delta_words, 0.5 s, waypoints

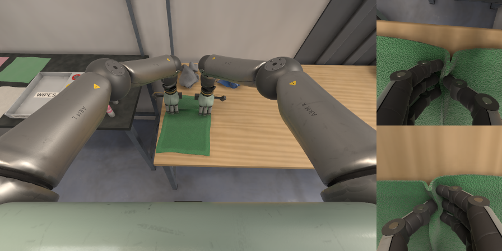R 88 677 526, -1 100 0, -2 0 -100, 6, tips 0 -12 146, 23 5 147, 0 11 147, -23 7 148. L -84 678 536, 0 100 -1, 3 1 100, 5, tips 0 14 145, 23 -4 147, 0 -9 147, -23 -2 147. Base. Head 0 57. Camera 1498, 0 84 54, 100 0 0

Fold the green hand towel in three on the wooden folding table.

R right 1 down 4 tipaway 0 close 6t500513494i500494497m500492497r500490496 L left 1 down 5 tipaway 0 close 5t500487495i500504497m500506497r500506497 B500500500
